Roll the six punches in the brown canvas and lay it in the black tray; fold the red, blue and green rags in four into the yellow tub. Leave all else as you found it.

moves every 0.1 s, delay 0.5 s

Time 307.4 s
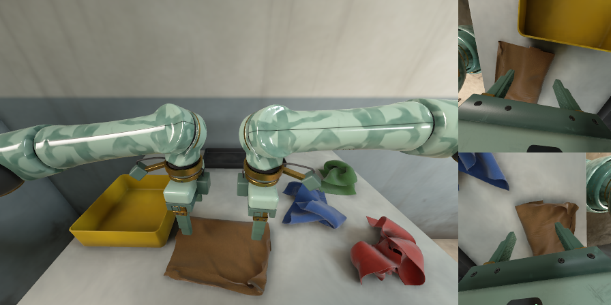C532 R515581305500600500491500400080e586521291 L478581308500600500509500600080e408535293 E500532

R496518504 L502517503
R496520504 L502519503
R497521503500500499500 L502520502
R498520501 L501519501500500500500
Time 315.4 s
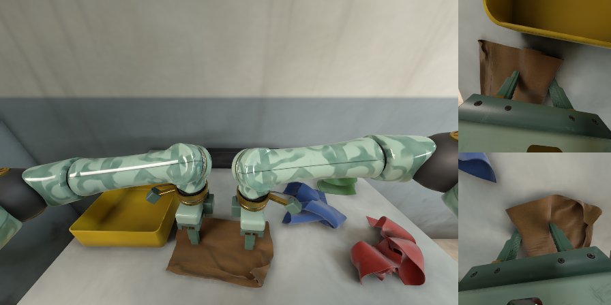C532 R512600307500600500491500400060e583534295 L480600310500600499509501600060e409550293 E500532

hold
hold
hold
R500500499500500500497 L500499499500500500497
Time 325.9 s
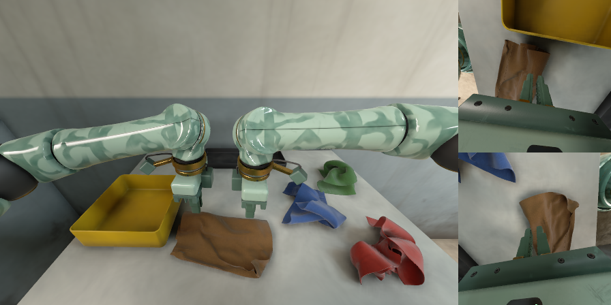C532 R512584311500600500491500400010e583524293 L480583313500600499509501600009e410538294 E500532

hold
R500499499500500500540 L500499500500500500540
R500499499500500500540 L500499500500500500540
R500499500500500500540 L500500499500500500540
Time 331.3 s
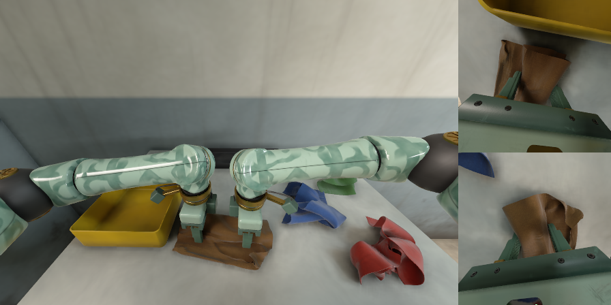C532 R511601308500600500491500400055e582535296 L481601311500600500509500600054e411550294 E500532

hold
R500500500500500500493 L500501500500500500495
hold
R500501500501500500497 L500500500500500500496
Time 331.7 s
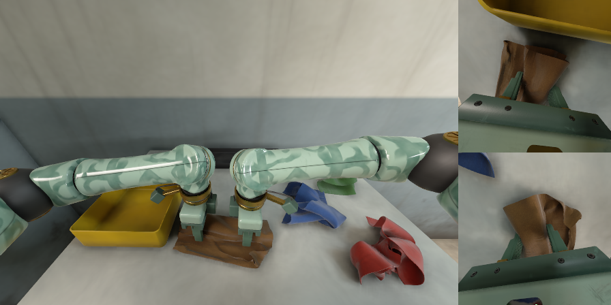C532 R511601308500600500491500400047e582535296 L481601311500600500509500600047e411550294 E500532

hold
R500500500500500500495 L500500500501500500496
hold
R500501499500500500495 L500501500500500500493
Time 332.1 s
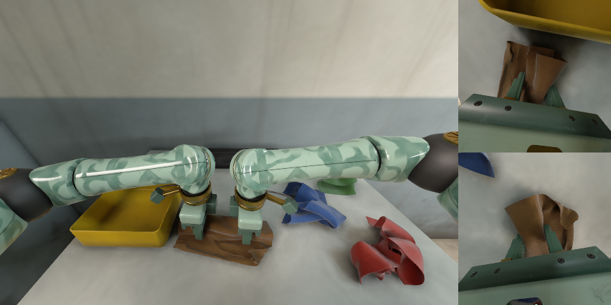C532 R511601308500600500491500400038e582535296 L481601311500600500509500600039e411550294 E500532

hold
L500500500
R500500500 L500500500500500500500
hold
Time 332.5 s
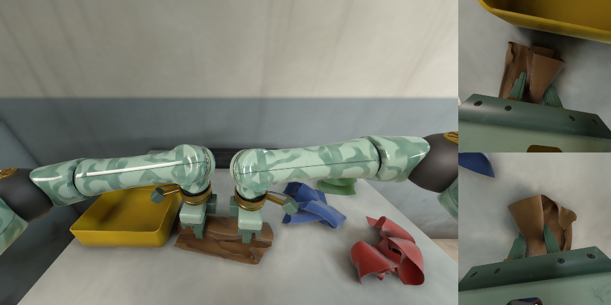C532 R511601308500600500491500400032e582535296 L481601311500600500509500600033e411550294 E500532

hold
hold
hold
hold
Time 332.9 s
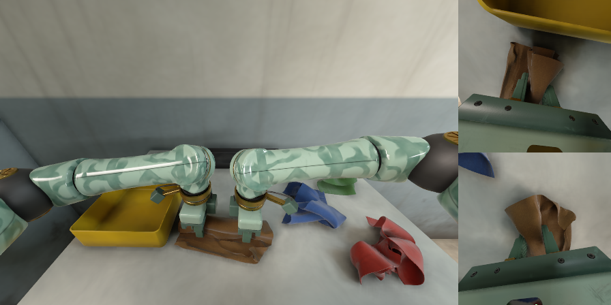C532 R511601308500600500491500400029e582535296 L481601311500600500509500600027e411550294 E500532

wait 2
R500501499 L500501500
R500501499500500500505 L500501500500500500505
L500501499
R500501498500500500505 L500501497500500500505
R500501496 L500501496
R500501496500500500505 L500501496500500500505
R500501497 L500501496
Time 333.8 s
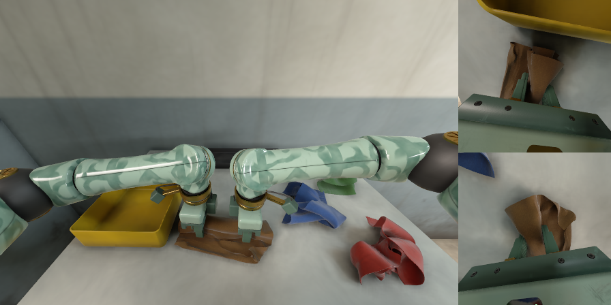C532 R511601308500600500491500400029e582535296 L481601311500600500510500600027e411550294 E500532

R500501497500500500505 L499501496500500500505
R499501496 L499501496
R499501496500500500505 L500500496500500500505
R500501496 L500501496
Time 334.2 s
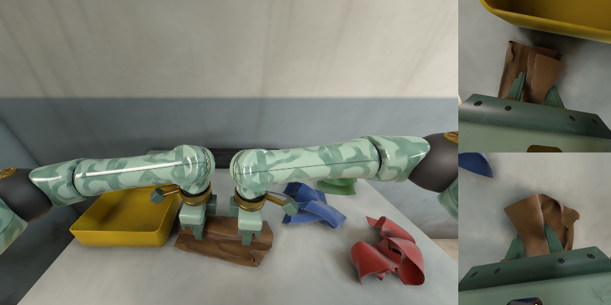C532 R511601307500600500491500400039e582534296 L481601310500600499510500600037e411550294 E500532

R500501496501500500505 L500501497500500500505
R500501496 L500501496
R500501496500500500505 L500501496500500500504
R500501497 L500501496
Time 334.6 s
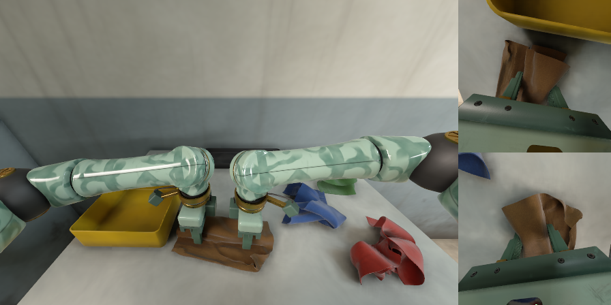C532 R511601306500600500491499400049e582534296 L481601309501600499509500600047e410550294 E500532

R500501497500500500505 L499501496500500500505
R500501496 L499500496
R500501496500500500505 L500501497501500500506
R500501496 L500501497
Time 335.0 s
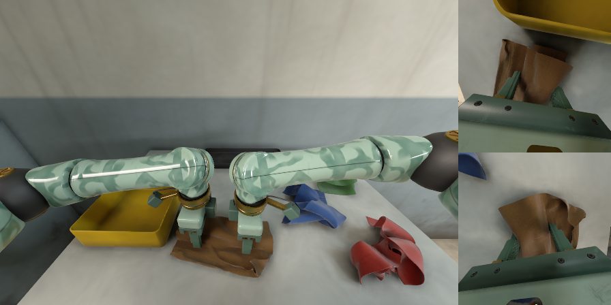C532 R511601305500600500491500400059e582534296 L481601308501600499509501600057e410550294 E500532

R500501497501500500505 L500501496500500500505
R500501497 L500501496
R500501496500500500505 L499501497500500500505
R500501496 L499500497
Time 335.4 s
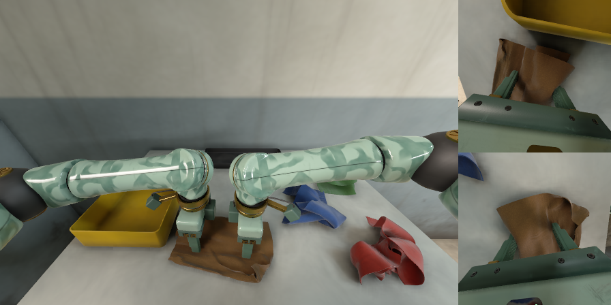C532 R511601303500600500491499400069e582534296 L481601306501600499509501600066e409550294 E500532

R500501497500499500505 L500500497501500500505
R500501497 L500501496
R500501496501500500505 L500501496500500500505
R499501496 L499501497
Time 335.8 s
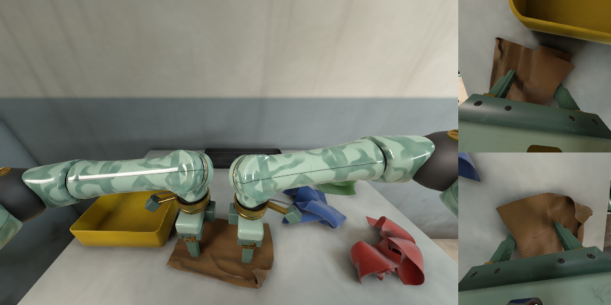C532 R510601302499600500491500400079e582534296 L481601305501600499509501600077e409549294 E500532

R499501497501500499505 L500500497500501500505
R500501497 L500500497
R500501497500500500505 L500501496501500500505
R500501496
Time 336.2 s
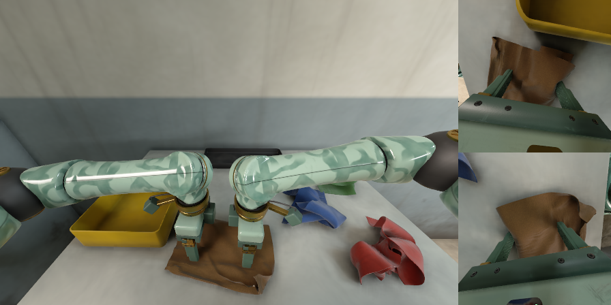C532 R510601301499600499491499400088e582534296 L481601304501600500509500600086e409549294 E500532

L499501497
R500501498
hold
hold
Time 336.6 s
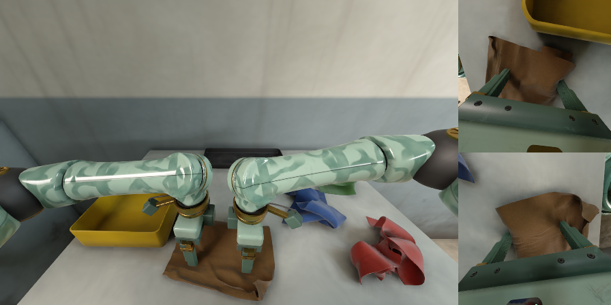C532 R510601300500600500491500400098e581533296 L481601303500600499510501600096e409549293 E500532

hold
R500500499 L500499500
R500498499 L500498500
R500495500501500500500 L501495500
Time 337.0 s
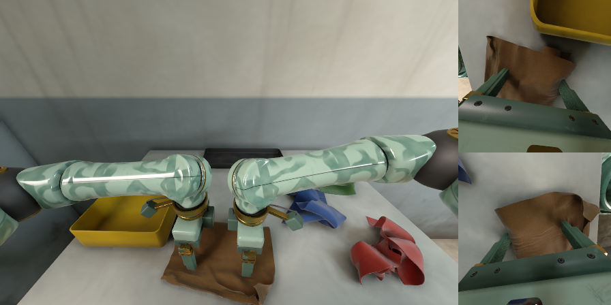C532 R510601299500600499491499400103e582533296 L480601302500600499509500600101e408549293 E500532

R500492500 L501492500
R500491500501500500500 L500490500
R500490500501500500496 L500490500500499500495
R500491501 L500491501
R501493502500500500490 L500494502500500500490
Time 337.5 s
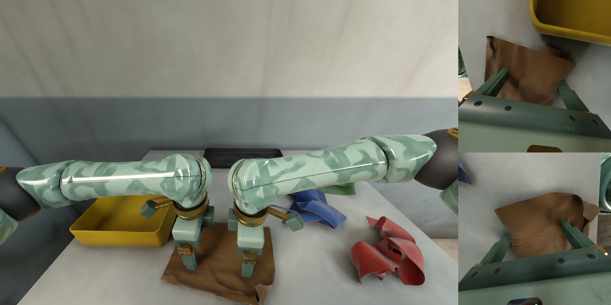C532 R510601299500600499491499400103e582533296 L480601302500600500509500600101e408549293 E500532

R501496503 L500496504
R500499504500500500491 L500498505500500500491
R500500504 L501499505
R500500504500500499491 L501500504500500500491
